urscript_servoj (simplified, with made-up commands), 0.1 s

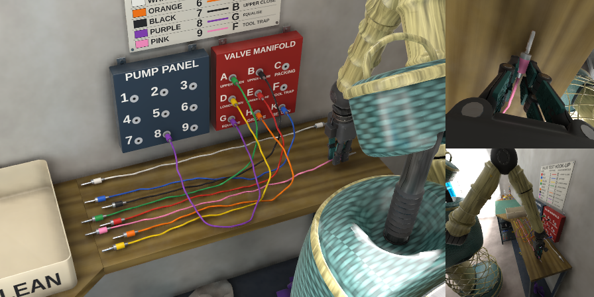R joints 142 11 -14 119 -9 -21 87, 607 -408 850, 0 -5 -100, -99 12 0, 14. Torso joints 589. Base. Camera -369 601 2007, 65 -40 -64, -52 -86 1
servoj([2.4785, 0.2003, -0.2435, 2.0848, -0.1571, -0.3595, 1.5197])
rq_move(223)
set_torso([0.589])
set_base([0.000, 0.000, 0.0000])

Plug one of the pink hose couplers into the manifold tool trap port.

servoj([2.5198, 0.2065, -0.2281, 2.0744, -0.2195, -0.4095, 1.4256])
rq_move(255)
set_base([0.000, 0.000, -0.0001])
